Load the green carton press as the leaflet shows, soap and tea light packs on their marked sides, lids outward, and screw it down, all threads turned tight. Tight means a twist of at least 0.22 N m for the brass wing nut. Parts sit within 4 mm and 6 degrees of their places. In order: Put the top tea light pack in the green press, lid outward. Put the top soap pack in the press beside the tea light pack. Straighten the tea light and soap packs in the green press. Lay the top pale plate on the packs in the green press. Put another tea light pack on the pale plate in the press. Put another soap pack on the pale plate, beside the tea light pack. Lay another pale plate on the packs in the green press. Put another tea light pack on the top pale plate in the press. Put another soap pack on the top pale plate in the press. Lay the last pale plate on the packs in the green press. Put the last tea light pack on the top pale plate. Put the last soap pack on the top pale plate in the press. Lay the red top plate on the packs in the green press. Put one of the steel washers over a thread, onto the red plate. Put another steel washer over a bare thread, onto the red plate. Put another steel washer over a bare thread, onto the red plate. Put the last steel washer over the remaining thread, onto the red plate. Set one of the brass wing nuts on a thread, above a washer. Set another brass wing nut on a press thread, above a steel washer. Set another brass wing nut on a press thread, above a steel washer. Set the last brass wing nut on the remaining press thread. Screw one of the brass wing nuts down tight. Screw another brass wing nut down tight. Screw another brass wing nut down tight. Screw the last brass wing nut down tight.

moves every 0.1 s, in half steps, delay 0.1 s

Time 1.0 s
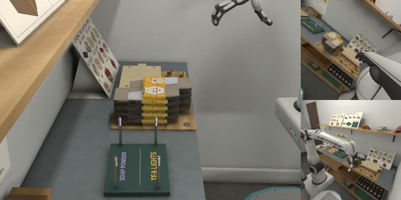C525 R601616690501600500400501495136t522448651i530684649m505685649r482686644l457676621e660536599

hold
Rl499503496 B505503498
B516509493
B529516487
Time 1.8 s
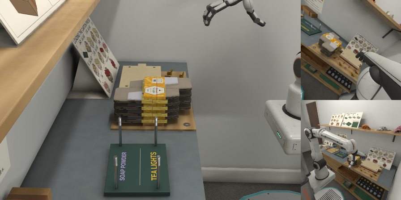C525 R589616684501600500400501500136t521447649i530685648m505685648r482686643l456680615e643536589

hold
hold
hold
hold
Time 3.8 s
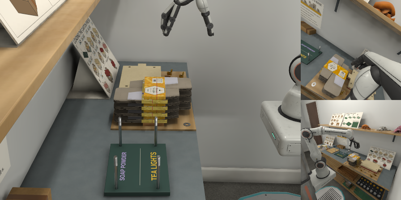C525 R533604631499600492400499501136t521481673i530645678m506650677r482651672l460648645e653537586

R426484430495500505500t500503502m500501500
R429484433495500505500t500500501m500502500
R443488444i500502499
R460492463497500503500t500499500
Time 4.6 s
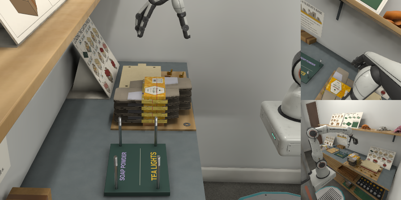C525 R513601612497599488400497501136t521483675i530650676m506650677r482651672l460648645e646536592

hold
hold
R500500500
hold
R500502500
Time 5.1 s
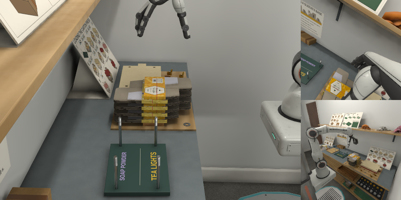C525 R513601612496599488400496501136t521483675i530650676m506650677r482651672l460648645e647536591

R502510501e500512500
R502522501e500524500
R502534500e500534500
R500542500e500538500
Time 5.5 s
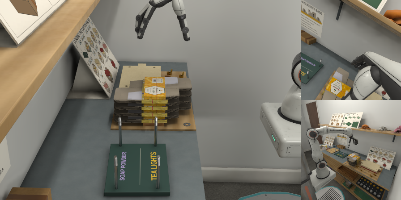C525 R513604612496599488400496501136t521483675i530650676m506650677r482651672l460648645e647540591

R500550500e500542500
R500546502e500542500
R502540501e500542500
R502538500e500542500
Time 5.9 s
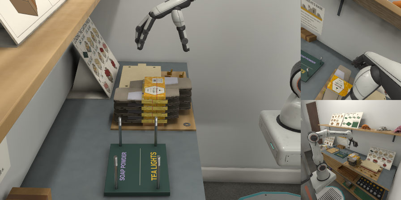C525 R513615612497599488400497501136t521483675i530650676m506650677r482651672l460648645e646549591

R500542500e500540500
R500540500e500540500
R502538500e500540500
R502536500e500540500
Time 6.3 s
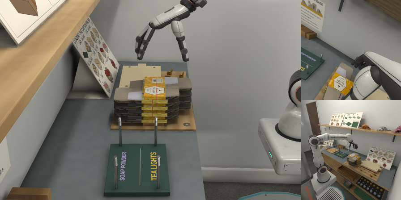C525 R513624612496599488400497501136t521483675i530650676m506650677r482651672l460648645e646558591

R502538501e500540500
R500538502e500540500
R500538500e500540500
R500538500e500540500
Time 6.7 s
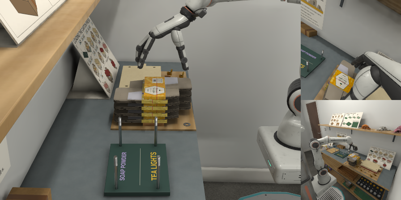C525 R513633612496599488400496501136t521483675i530650676m506650677r482651672l460648645e646567591

R502540500e500542500
R502538501e500540500
R502532501e500540500
R500522500e500536500
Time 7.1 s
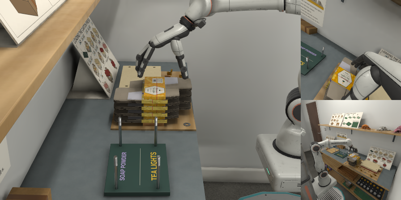C525 R513642612496599488400497501136t521483675i530650676m506650677r482651672l460648645e647576591

R500510500e500520500
hold
hold
hold
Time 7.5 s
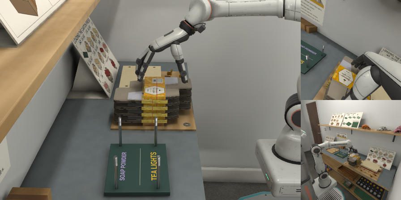C525 R513643612496599488400496501136t521483675i530650676m506650677r482651672l460648645e647579591

hold
R498522500
R497544503
R499552502
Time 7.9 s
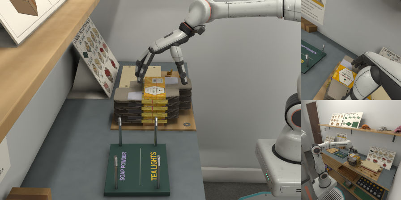C525 R512647612497599488400497501136t521483675i530650676m506650677r482651672l460648645e646579591

R500540502
R500522500
hold
hold
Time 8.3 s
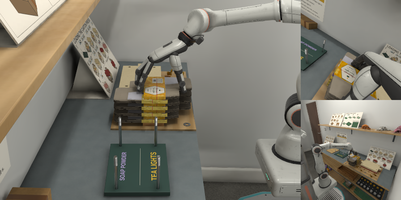C525 R512654612496599488400497501136t521483675i530650676m506650677r482651672l460648645e645579592

hold
hold
hold
R502498501
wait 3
Rt500506502i500496502m500495501r500495501l500495503
Rt500511502i500490502m500489501r500489501l500491505
Rt500511501i500490501m500489500r500488500l501491505
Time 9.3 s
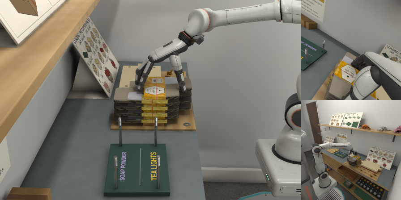C525 R512654612496599488400496501134t521489677i530645678m506644678r482645673l460643648e645579592

Rt500503500m500495500r500496500l501496502
Rt500504501i500500501m500501500
Rt500513504i500497502m500500501r500499500
Rt500520504i500492503m500497501r500498500
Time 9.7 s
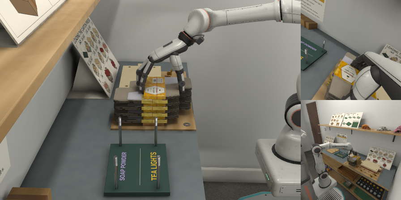C525 R512654612496599488400496501129t522492677i530642678m506642678r482642673l461639650e645579592

Rt500520503i500490502m500495500
Rt500518502r500496501
Rm500494500
R502488500t499516502i500490502
R502466500
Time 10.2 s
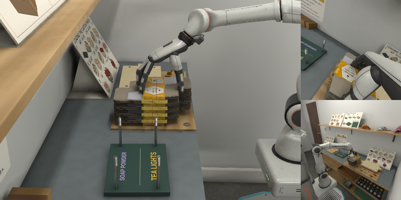C525 R512654612496599488400497501126t522494677i530641679m506642678r482641673l461639650e645579592

R501452481
R501456448
R500472419
R501488405500498500500
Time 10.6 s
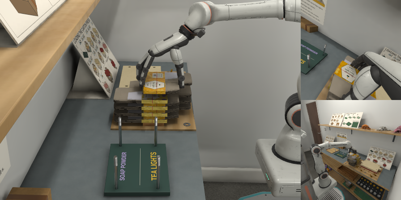C525 R512646607496599488400496501126t522494677i530641679m505641678r482641673l461639650e648579591

R501496399
R501500397
R499500399498498500500
R501498397
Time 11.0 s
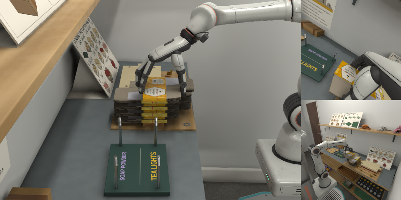C525 R512645582497599488400497500126t522494677i530641679m505641678r482641673l461639650e651579593

R502498401
R501498399498498500500
R499498399
R499498397
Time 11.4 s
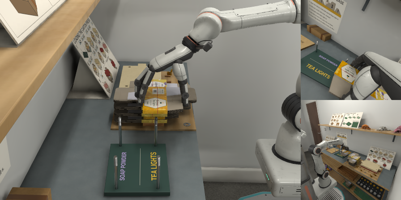C525 R512645563496599488400496500126t522494677i530641679m505641678r482641673l461639650e649579594

R502498401
R501498399498498500500t498517503
R499498399
R500500401498498499500
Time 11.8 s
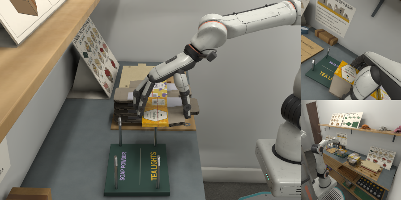C525 R512645537496599489400496499126t521494678i530641679m505641678r482641673l461639650e640579592

R502502417
R501506440498498500500
R501508465
hold
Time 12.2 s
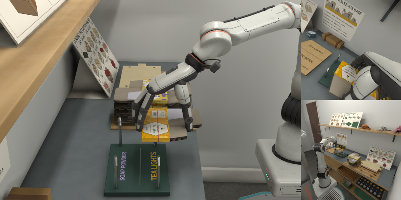C525 R512646521497599489400497498126t521494678i530641679m505641678r482641673l461639650e635579589

R500498500
R501496504
hold
hold
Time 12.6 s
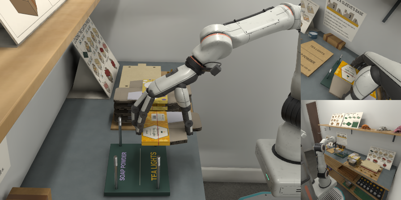C525 R512646519497599488400497498126t521494678i530641679m505641678r482641673l461639650e634579588

hold
R501498504
hold
Rt500517502
hold
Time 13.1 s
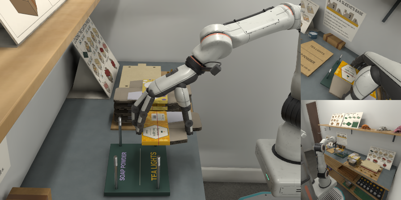C525 R512646519497599488400497498126t521494678i530641679m505641678r482641673l461639650e634579589

hold
R503522503
R505548503
R505570503500498500500
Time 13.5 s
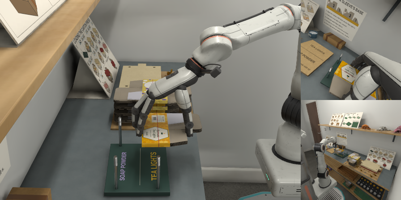C525 R512652519497599488400497498126t521494677i530641679m505641678r482641673l461639650e634579588

R505576503498498500500
R503580503
R500578502
R500564502
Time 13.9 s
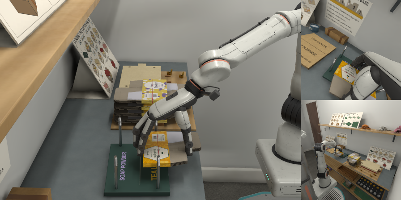C525 R512669519497599487400497497126t521494677i530641679m505641678r482641673l461639650e632579587

R500552502
R502536501
R503524503
R500508502
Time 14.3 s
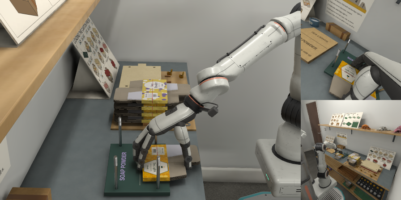C525 R513678519497599487400497497126t521494677i530641679m505641678r482641673l461639650e630580586

hold
R502500501
hold
Rt500512502i499493501m500496500r501497500
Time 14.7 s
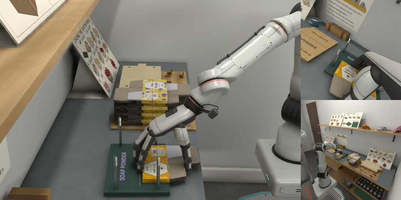C525 R512679520497599487400496497126t521494677i530641679m506641678r482641673l461639650e630580586

Rt500504501i500498501m500499501r500499500
Rt500499500i500501500m500501500r500501500
Rt500499500i500501500r500502500l500501499
Rt500499500i500502500m500502500r500502500l500502499
Rt500499500i500501500m500503500r500503500l500503498
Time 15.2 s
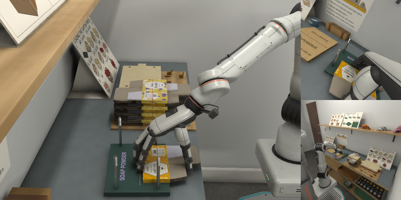C525 R513679520497599487400496497131t521491677i529643678m506642678r482643673l461638651e630580586

Rt500496499i500504499m500507500r500506500l499508496
Rt500495499m500507500l499508496
Rm500506500
Ri500501500r500501500
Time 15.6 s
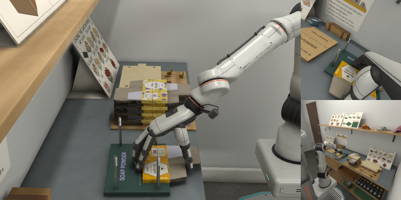C525 R513679520497599487400496497136t521486676i530647677m506649678r482649673l461645647e630580586

R500494502
R500476502
R500452502m500498500
R502426501
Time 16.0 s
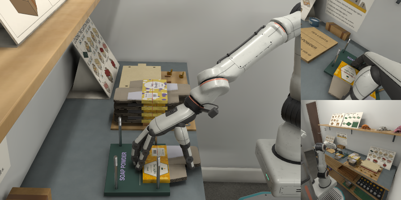C525 R512677520497599487400497497136t521485675i530646678m505651678r482649673l460646646e630580586

R502410501m500498500
R502402501
R500406502
R500426502
